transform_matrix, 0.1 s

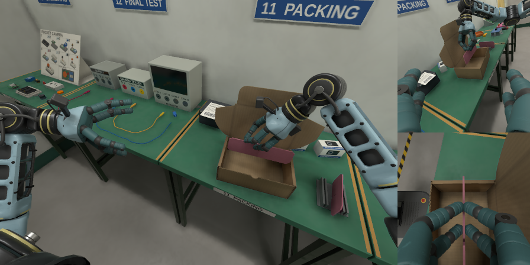R 527 -16 141, -1 50 -86, 100 1 0, 0, tips 19 -7 131, 19 7 130, -19 8 131, -19 -8 131. L 380 312 230, 45 -86 -22, -88 -38 -30, 112, tips 19 66 131, 19 -66 131, -19 -66 131, -19 66 131. Base. Camera 132 28 503, 70 23 -67, 32 -95 0
right matrix: -0.012 1.000 -0.005 0.527 0.865 0.013 0.502 -0.016 0.502 0.001 -0.865 0.141; gripper: 0.000; thumb: 0.019 -0.007 0.131; index: 0.019 0.007 0.130; middle: -0.019 0.008 0.131; ring: -0.019 -0.008 0.131
left matrix: -0.172 -0.876 0.451 0.380 -0.329 -0.380 -0.864 0.312 0.928 -0.297 -0.223 0.230; gripper: 0.112; thumb: 0.019 0.066 0.131; index: 0.019 -0.066 0.131; middle: -0.019 -0.066 0.131; ring: -0.019 0.066 0.131
base: 0.000 0.000 0.000

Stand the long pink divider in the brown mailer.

right matrix: -0.011 1.000 -0.005 0.527 0.865 0.013 0.502 -0.016 0.502 0.001 -0.865 0.138; thumb: 0.019 -0.005 0.129; index: 0.019 0.003 0.129; middle: -0.019 0.003 0.129; ring: -0.019 -0.003 0.129
left matrix: -0.173 -0.876 0.451 0.380 -0.330 -0.380 -0.864 0.311 0.928 -0.299 -0.223 0.230
